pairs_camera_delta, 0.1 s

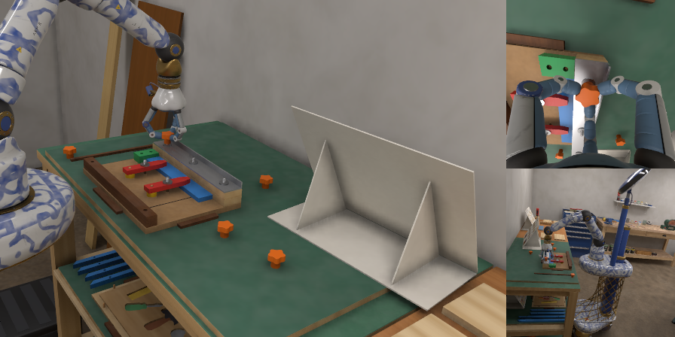R -233 -82 1430, -8 91 41, 97 -4 26, 27, tips 0 -24 131, 18 9 131, -18 9 131. Base. Camera 593, 8 -92 -39

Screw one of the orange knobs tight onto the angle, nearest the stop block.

position x=+2 y=+2 z=-2 rotation rx=-2.2 ry=+26.6 rz=+11.4 grip=-15 thumb thumb_x=+0 thumb_y=+8 thumb_z=-3 index index_x=-10 index_y=-5 index_z=-6 middle middle_x=+8 middle_y=-6 middle_z=-5 | base forward=+0 left=+0 turn_left=+0.0
